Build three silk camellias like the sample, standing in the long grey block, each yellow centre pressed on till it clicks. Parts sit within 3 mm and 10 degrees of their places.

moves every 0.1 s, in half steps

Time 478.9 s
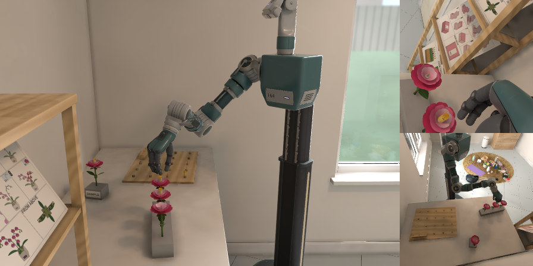C516 R467625554500600500434500425020t515529625i524564625m506565625r490540566l479539560e501606648

R502510496
R502510498
R502510498
R502510498
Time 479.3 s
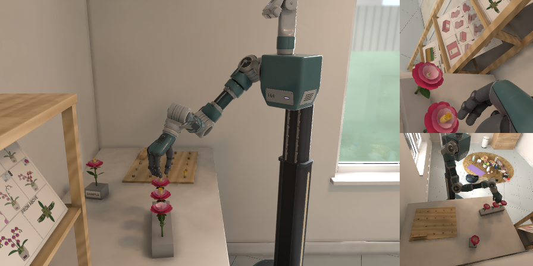C516 R467627553500600500434500425020t515529625i524564625m506565625r490540566l479539560e501607648

R502508498
R502510498
R502510498
R502510496
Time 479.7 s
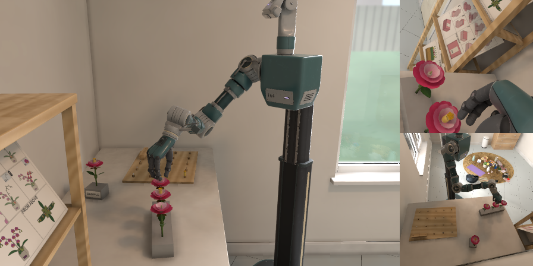C516 R466629553500600501434500425020t515529625i524564625m506565625r490540566l479539560e502607648

R502510496
R504498500
hold
hold
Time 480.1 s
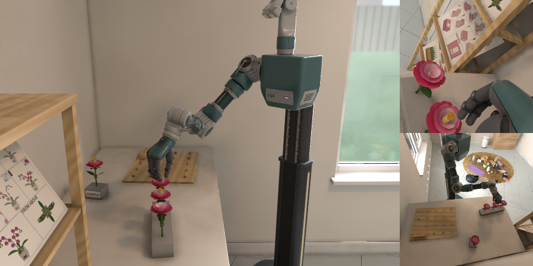C516 R466630553500600500434500425020t515529625i524564625m506565625r490540566l479539560e502607648

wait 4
R504500502
hold
R504500504
R503498506
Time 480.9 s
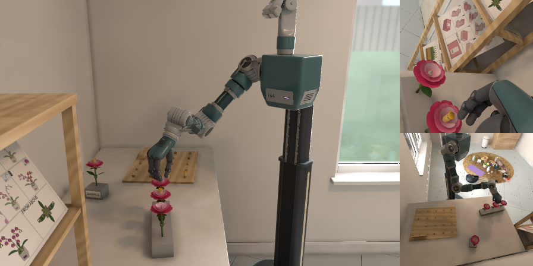C516 R466630553500600500434500425020t515529625i524564625m506565625r490540566l479539560e502608648

hold
hold
R504498500
R504496500
hold
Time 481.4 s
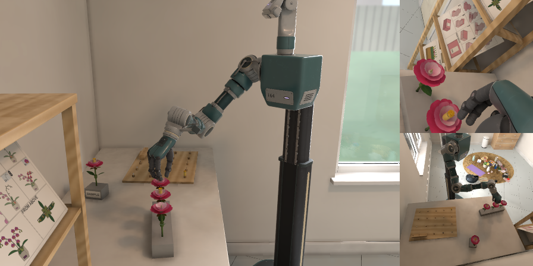C516 R467630554500600500434500425020t515529625i524564625m506565625r490540566l479539560e502608649

R502494500
R502492500
R502490500
R504484500
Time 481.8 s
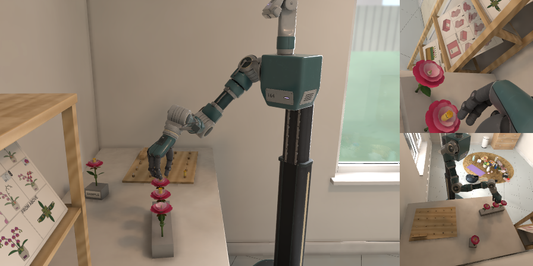C516 R466628554500600500434500425020t515529625i524564625m506565625r490540566l479539560e502607649

R504478500
R504484500
hold
hold
hold
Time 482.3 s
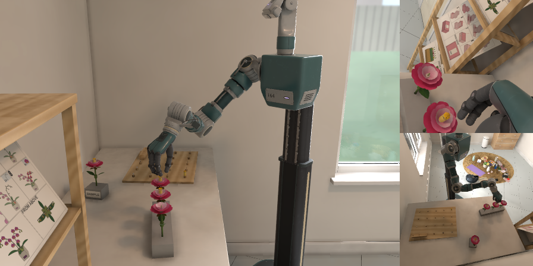C516 R467625554500600500434500425020t515529625i524564625m506565625r490540566l479539560e501606648

R502504498
R502508496
R502510496
R502510496
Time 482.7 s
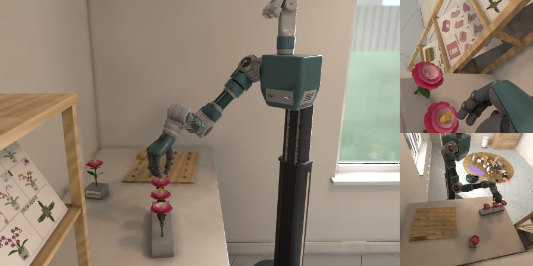C516 R466627553500600500434500425020t515529625i524564625m506565625r490540566l479539560e502607648

R502510498
R504498500
hold
hold
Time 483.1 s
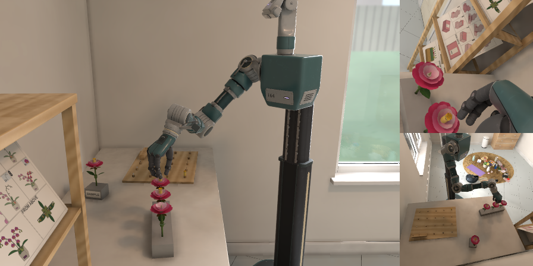C516 R466628553500600500434500425020t515529625i524564625m506565625r490540566l479539560e502607648

hold
R502500500
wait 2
R504500502
hold
R504500504
R505498507
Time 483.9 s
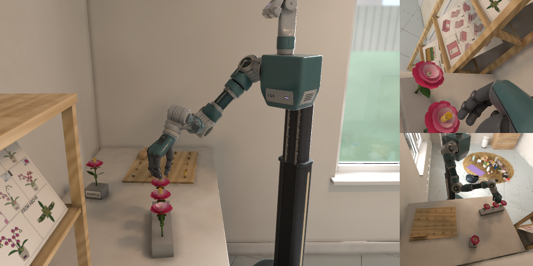C516 R466628554500600500434500425020t515529625i524564625m506565625r490540566l479539560e502607648

R505498507
hold
hold
R502496498
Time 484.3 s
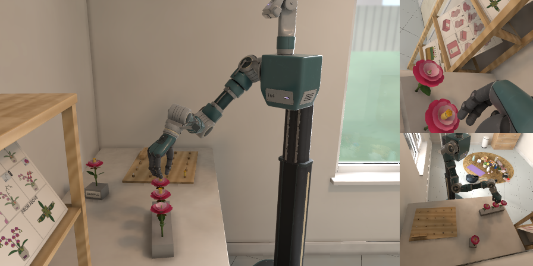C516 R467628555500600500434500425020t515529625i524564625m506565625r490540566l479539560e502607649

R502494498
R504494500
R504494500
R504492500
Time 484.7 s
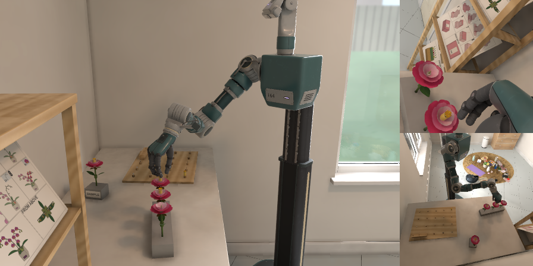C516 R467627554500600500434500425020t515529625i524564625m506565625r490540566l479539560e502607649

R502486500
R502480500
R504482500
R504490500
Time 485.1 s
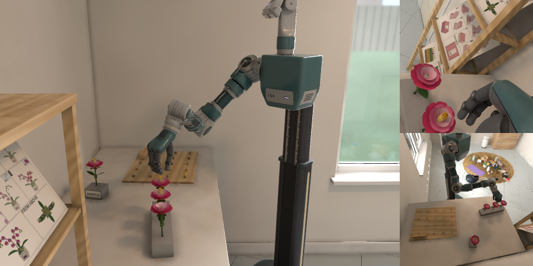C516 R467624554500600500434500425020t515529625i524564625m506565625r490540566l479539560e501606648

hold
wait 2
R502502498
R502506498
R502508496
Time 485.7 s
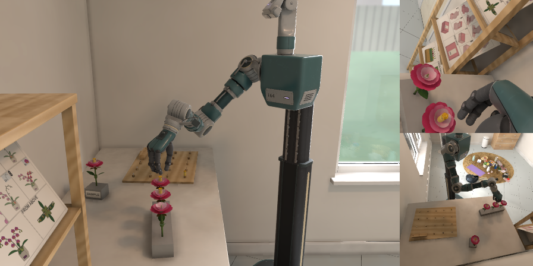C516 R467624554500600500434500425020t515529625i524564625m506565625r490540566l479539560e501606648

R502510496
R502510498
R504510498
R504510498
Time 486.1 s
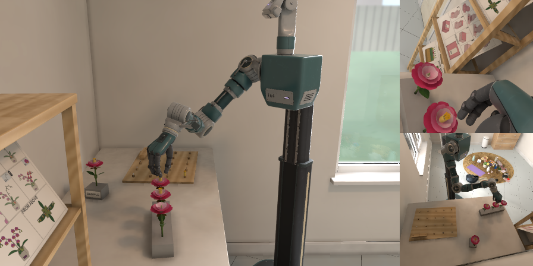C516 R466626554500600500434500425020t515529625i524564625m506565625r490540566l479539560e502607648

R502496500
R502492502
hold
hold
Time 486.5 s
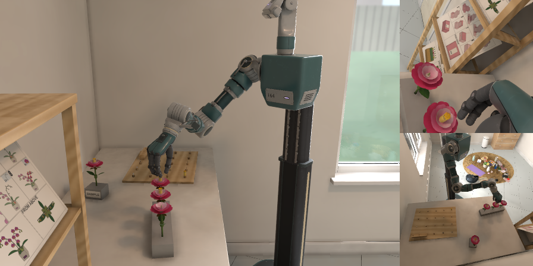C516 R466626554500600500434500425020t515529625i524564625m506565625r490540566l479539560e502607648

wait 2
R504500500
R506500503
R505500507
R503498506
R504498504
